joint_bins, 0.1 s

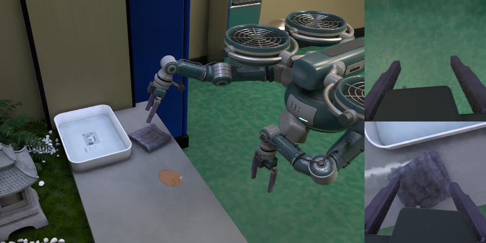R joints 75 39 -27 43 34 -91 13, 491 -443 763, 33 -17 -93, -46 -89 0, 80. L joints 58 6 -86 101 59 -96 92, 240 -22 592, 0 0 -100, 0 -100 0, 80. Torso joints 317. Camera 1135 735 1637, -47 -68 -56, -83 56 1

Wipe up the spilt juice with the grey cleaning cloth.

128 128 128 128 128 128 128 255 128 128 128 128 128 128 128 255 121
